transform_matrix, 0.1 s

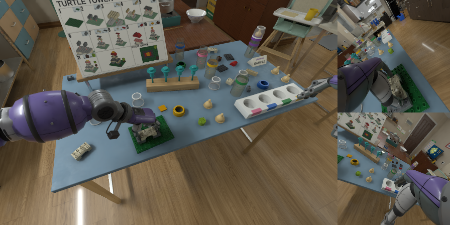R 387 -370 1021, 0 0 -100, 100 8 0, 96, tips 15 -12 123, 21 106 124, 4 106 125, -13 107 122. L 460 81 805, 1 -1 -100, -42 91 -1, 40, tips 15 -7 124, 15 -80 125, 6 -45 63, -10 -43 55. Base. Head 0 52. Camera 158 0 1313, 62 0 -79, 0 -100 0
right matrix: -0.085 0.996 0.000 0.387 0.996 0.085 -0.001 -0.370 -0.001 0.000 -1.000 1.021; gripper: 0.096; thumb: 0.015 -0.012 0.123; index: 0.021 0.106 0.124; middle: 0.004 0.106 0.125; ring: -0.013 0.107 0.122
left matrix: -0.905 -0.425 0.007 0.460 -0.425 0.905 -0.008 0.081 -0.003 -0.010 -1.000 0.805; gripper: 0.040; thumb: 0.015 -0.007 0.124; index: 0.015 -0.080 0.125; middle: 0.006 -0.045 0.063; ring: -0.010 -0.043 0.055
base: 0.000 0.000 0.000
head: 0.001 0.908

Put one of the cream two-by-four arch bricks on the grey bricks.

right matrix: -0.085 0.996 0.000 0.387 0.996 0.085 -0.001 -0.370 -0.001 0.000 -1.000 1.022
left matrix: -0.905 -0.425 0.005 0.460 -0.425 0.905 -0.005 0.082 -0.002 -0.007 -1.000 0.804; gripper: 0.025; thumb: 0.016 -0.028 0.123; index: 0.017 -0.062 0.123
head: -0.001 0.906
